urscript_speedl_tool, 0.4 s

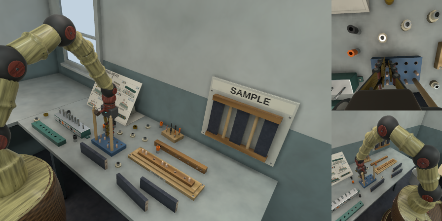R -259 763 1065, 0 100 0, 79 0 -61, 9. Base. Camera 812, 4 48 88, 100 -9 0

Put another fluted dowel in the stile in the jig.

speedl(in_tool([-0.003, 0.034, -0.119, 0.00, 0.00, -0.07]), a=5)
rq_move(244)
set_base([0.000, 0.000, 0.000])
